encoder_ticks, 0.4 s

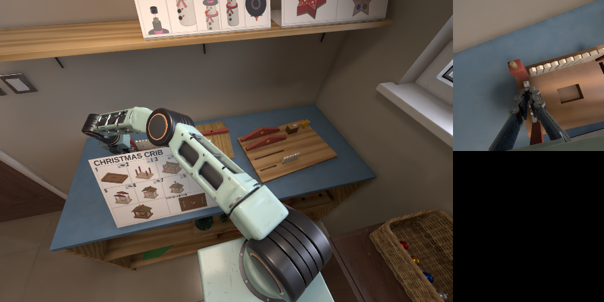R joints -25 81 46 45 -71 59 -108, 643 435 70, 35 -2 -94, -8 -100 -1, 7. Torso joints 436. Base. Head -14 51. Camera -6 117 767, 61 -15 -78, -24 -97 0
1769,2971,2574,2560,1239,2723,822,7,436,0,0,2048,1889,2631

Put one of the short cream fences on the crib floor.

1769,2972,2573,2561,1239,2722,822,20,436,0,0,2048,1890,2629
